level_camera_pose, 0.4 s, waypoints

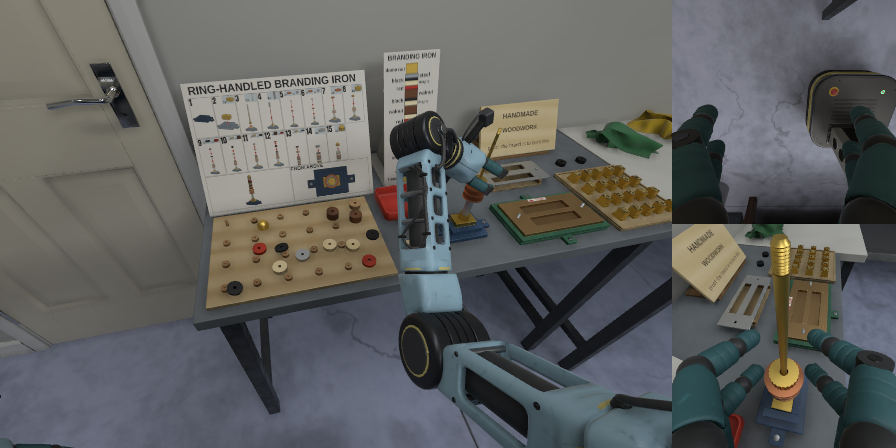R 299 360 508, 77 53 35, 41 0 -91, 40, tips 19 -28 131, 19 28 131, -19 28 131, -19 -28 131. L -402 514 37, 0 100 0, 98 0 21, 112, tips 19 66 131, 19 -66 131, -19 -66 131, -19 66 131. Base. Head -12 45. Camera 1302, 0 71 71, 100 0 0
R575590377577553535541500409040t500500500i500500500m500500500r500500500 L400629259500600500598500521112t500500500i500500500m500500500r500500500 B500500500 E500500

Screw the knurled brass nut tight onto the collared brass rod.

R574589377567554551560500420038t500501500i500499500m500499500r500501500
